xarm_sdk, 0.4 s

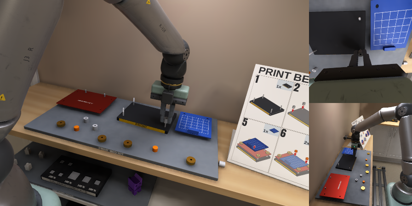R 422 -280 909, -1 0 -100, -1 -100 0, 14. Camera -142 -354 1261, 87 18 -46, 25 -96 9
arm.set_servo_cartesian([422.2, -279.6, 909.3, -179.9, 0.3, -0.5])
arm.set_gripper_position(109)

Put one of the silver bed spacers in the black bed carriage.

arm.set_servo_cartesian([422.5, -278.8, 899.9, -179.9, 0.3, -0.5])
arm.set_gripper_position(0)
